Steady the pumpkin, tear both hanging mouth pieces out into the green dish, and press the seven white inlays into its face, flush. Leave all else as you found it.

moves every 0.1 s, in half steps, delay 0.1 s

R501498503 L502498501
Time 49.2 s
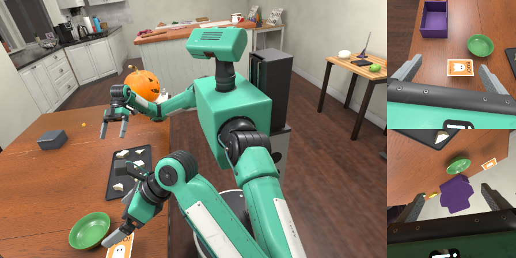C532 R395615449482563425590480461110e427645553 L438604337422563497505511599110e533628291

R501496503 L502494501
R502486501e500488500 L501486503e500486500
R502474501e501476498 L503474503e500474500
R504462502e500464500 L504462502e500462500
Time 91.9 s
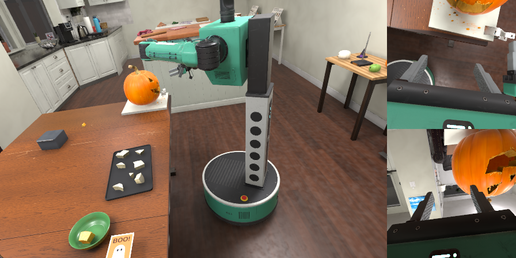C532 R438630690402516487514508401070e584632684 L460620642453588496493500600090e430556570

R608564518504522506500
R606568517503522499500
R600568516501520494500
R588562514496518490500
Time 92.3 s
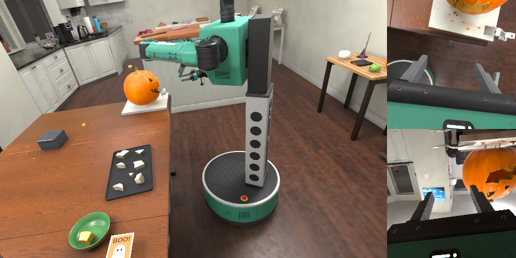C532 R461644694401512503498511401070e606631673 L460620642453588496493500600090e430556570

R575556512493516486500
R568550509493514486500e547410572
R566550509492516483500e531384605
R568552509491516481500e516390594
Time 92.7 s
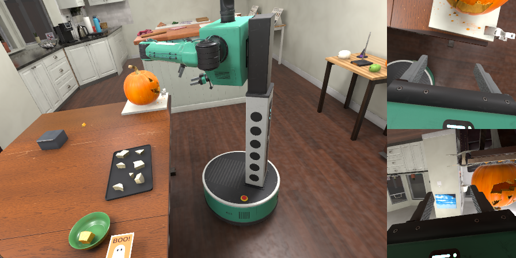C532 R479657696403522515487507401070e621615679 L460620642453588496493500600090e430556570

R568554509491516476500e507414566
R579562508487520470500e497414564
R594574510483524462500
R599580512481526457500
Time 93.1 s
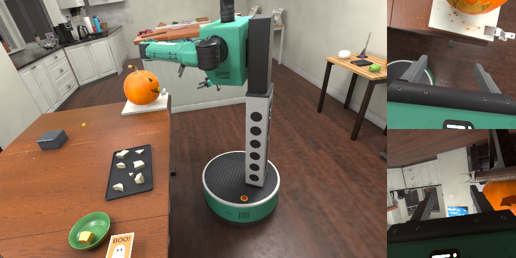C532 R495671699412542525474502404070e621596693 L460620642453588496493500600090e430556570

R594574510482526455500
R576558506485520463500
R555540504488514473500
R528520501494508484500
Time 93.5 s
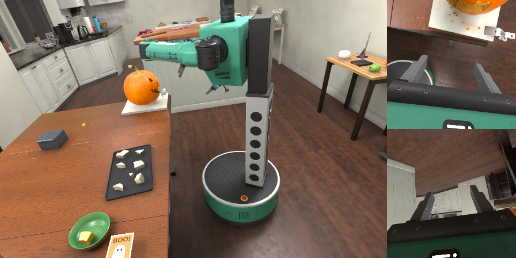C532 R513685701432567531459500409070e616585701 L460620642453588496493500600090e430556570

R509504499
hold
R501498498
R501498498
hold
B496498495
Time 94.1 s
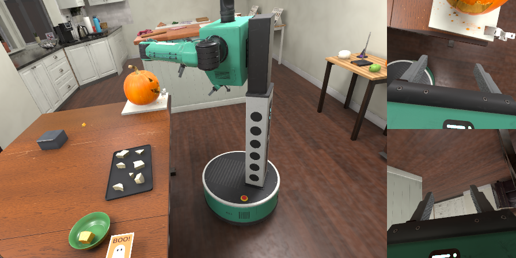C532 R515687701436571531457501410070e615584702 L460620642453588496493500600090e430556570

B490495485
B481491472
B473488461
B465485451
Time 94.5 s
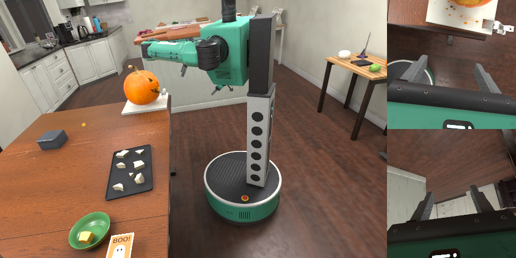C532 R529687703438571535451501413070e634584697 L471620647453589499499500600090e440556579

B459483441
B454481434
B449479427
B446478423
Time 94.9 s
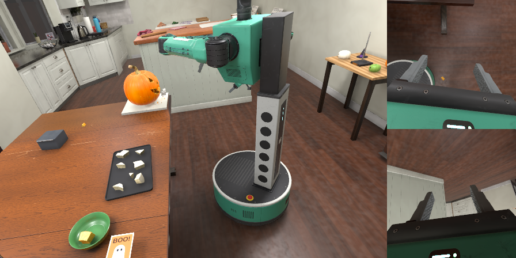C532 R569687704444571544439501421070e667584683 L503620657454588506514500599090e458556593

B445478421
B444478420
B445478422
B448479426
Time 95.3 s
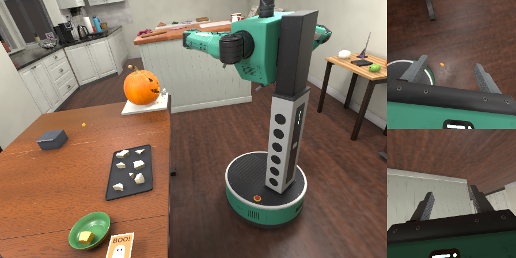C532 R627687693456571555422500437070e718584651 L552620663456588517536501593090e494556611

B453481432
B458483439
B464485448
B470487457
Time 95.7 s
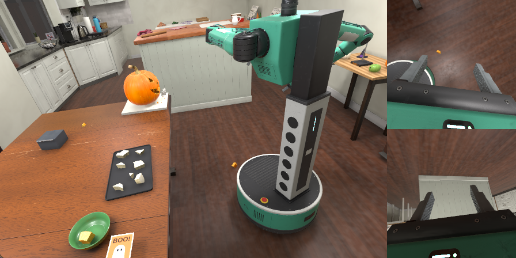C532 R675687673468570563411500454070e755584613 L595620658460588525554501584090e527556619

B479490469
B487494480
B495498492
hold
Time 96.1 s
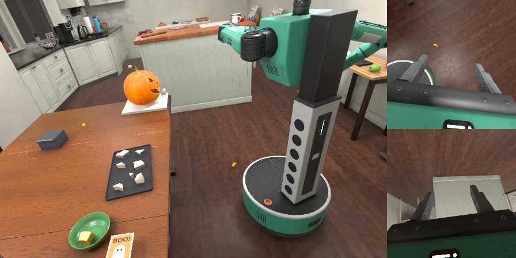C532 R697687659474570566407500463070e770584592 L616620653463588529562500578090e544556621

hold
hold
hold
hold
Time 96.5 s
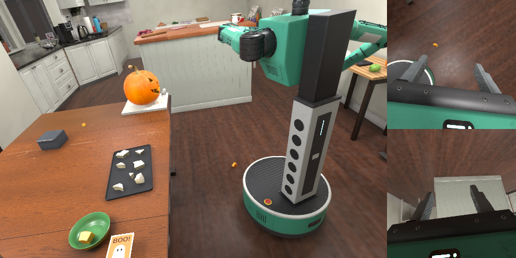C532 R696687659475571566407501464070e771584592 L616620653463588529563500578090e545556621

hold
hold
L486514496505510493470
L473530493510522487500
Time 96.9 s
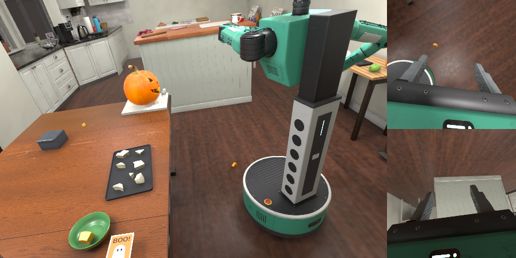C532 R697687659475571566407501464070e770584592 L616620653464588530563500578090e543556621

L455550489518534479500
L443566486523542473500
L434578483526548470500
L430582481528552471500
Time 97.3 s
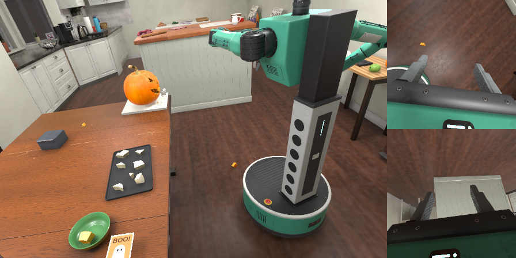C532 R696687659474570566407501463070e770584592 L608630651484588545577483561090e525561616

L428584480528552475500
L427584482529548478500
L426586484531544483500
L425588483531542489500
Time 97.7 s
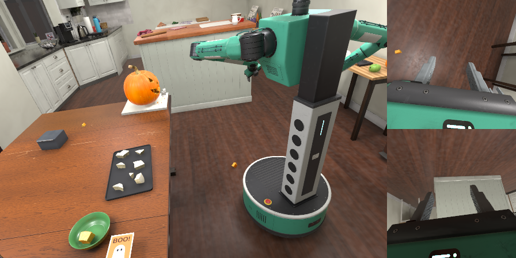C532 R696687659474570566407501464070e771584592 L591650647524575562587455519060e490578590

L424592485528540495500
L423594487528540501500
L422596489525538507500
L420596490524536510500
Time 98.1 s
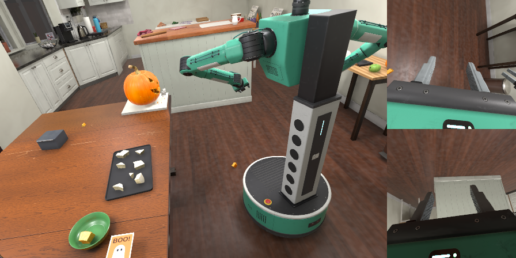C532 R696687659474570566407501464070e770584592 L576670644546561565587453483060e479591569

L423598493521536518500
L425600492520536524500
L425604496515536530500
L425606496510536537500
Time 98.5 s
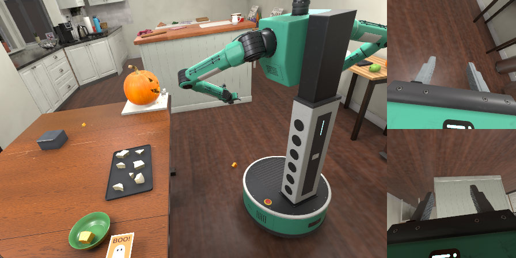C532 R696687659474571566407501463070e770584592 L560692643555559560583469454060e479604556

L433598504506536542500
L442590504502534542500
L455568505498526536500
L469546502498518525500
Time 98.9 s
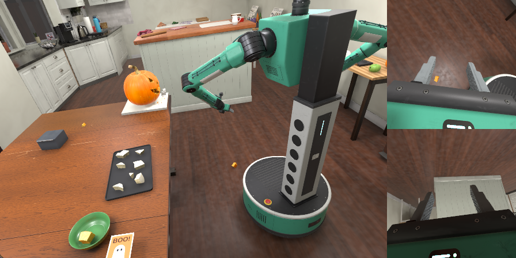C532 R696687659475571566407501464070e770584592 L547712644550572548573494432060e484605565

L482522501498510514500
L494508499
hold
hold
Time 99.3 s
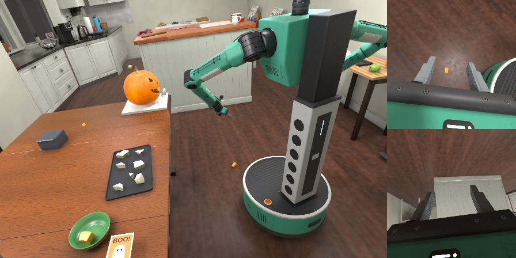C532 R696687659475570566407501464070e770584592 L543717644547577544569500427060e485604568

hold
hold
L501498498
hold
L501498498
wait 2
R501500498 L501500498
R501506498e500510500 L501506498e501512498
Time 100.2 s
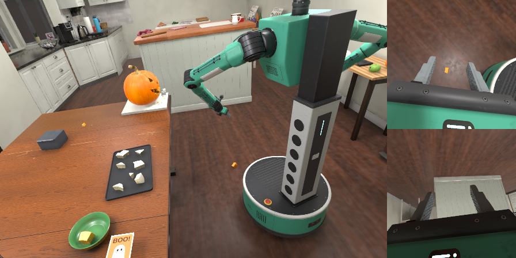C532 R696687659475570566407501464070e770584592 L544717644547577544569500428060e485604569

R499516497e499520502 L500516500e501522498
R499526497e499528502 L499526497e500530500
R501534498e500536500 L498534499e502536501
R501542498e499546497 L499544497e503548499
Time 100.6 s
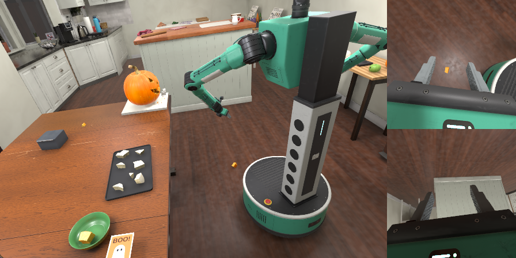C532 R696691659475570566407501464070e770588592 L544720644547577544569500428060e485607568

R499550497e498554495 L501550498e506556496
R499546497e499550497 L501546498e505550498
R500538500e500542500 L500540500e502542501
R501540498e500542500 L500540500e502544501
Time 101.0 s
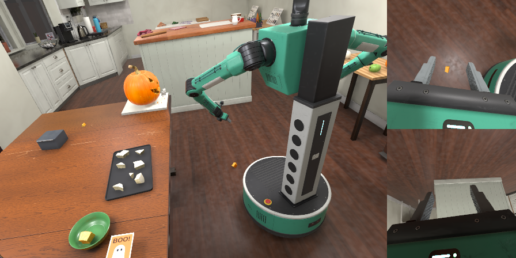C532 R696701659474570566407501463070e770598591 L544731644547577544569500428060e486618568

R499540497e499542502 L501540498e500544500
R501538498e499542502 L499540497e500542500
R501540498e500544500 L498540499e502544501
R501540498e500544500 L500540500e502542501
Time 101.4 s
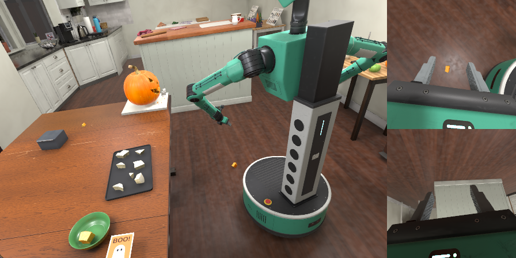C532 R697711659475570566407501464070e770609591 L544741644547577544569500428060e486629568

R498540499e499544502 L501542498e502544501
R500538500e499542502 L501540498e500542500
R501542498e500544500 L499542497e500544500
R501538498e499540502 L498538499e500542500
